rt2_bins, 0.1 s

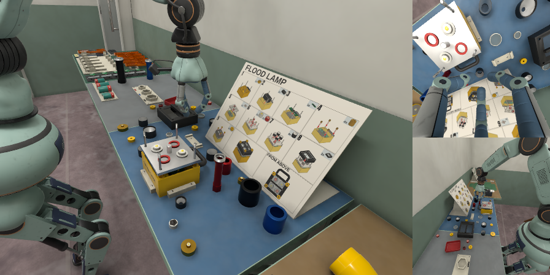R 408 -292 175, 5 -1 -100, 85 53 4, 27, tips 0 -22 146, 19 11 146, -19 11 147. Base. Camera 124 -820 459, 46 71 -53, 85 -52 5

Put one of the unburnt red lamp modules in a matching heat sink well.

0 143 146 131 129 125 121 206 128 128 128 128 128 128 128 128 128 128 128 128
